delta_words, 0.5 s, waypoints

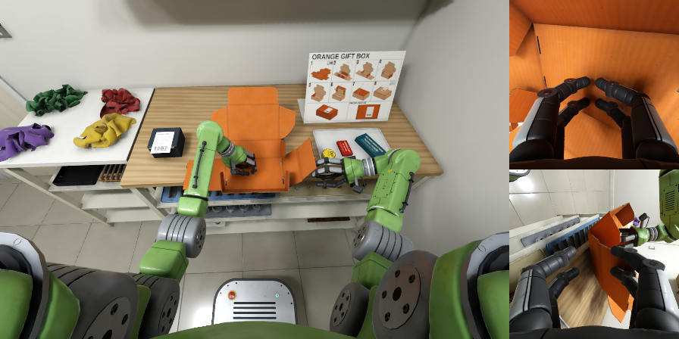R 228 618 389, -87 48 11, -48 -88 6, 49, tips 19 -33 146, 18 32 147, -18 34 146, -18 -32 146. L -24 679 459, 46 88 6, -88 47 -11, 7, tips 18 9 143, 18 -14 146, -18 -14 146, -18 9 144. Base. Head 0 56. Camera 1576, 0 83 56, 100 0 0

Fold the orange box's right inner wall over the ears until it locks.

R left 45 up 21 away 43 ccw 10 tipright 2 open 3t500499500i500502500m500501501r500498500 L down 5 near 1 tipaway 0 open 6t500506503i500500500m500500500r500505502
